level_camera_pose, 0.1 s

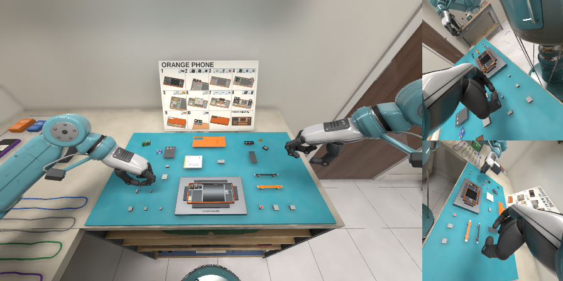R 246 315 233, 0 100 0, -91 0 42, 13, tips 17 27 106, 17 67 108, 6 43 74. L -206 404 208, 0 100 -9, -100 0 0, 0, tips 18 -35 107, 19 -54 108, 7 -43 67. Base. Head 0 46. Camera 466, 0 72 70, 100 0 0
R562579308500600500409500542013t500500500i500500500m500500500 L449601302500600491400500500000t500500500i500500500m500500500 B500500500 E500500

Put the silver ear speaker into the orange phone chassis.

Ri499500500 L462600301500600491400500499000t500497499i501502498
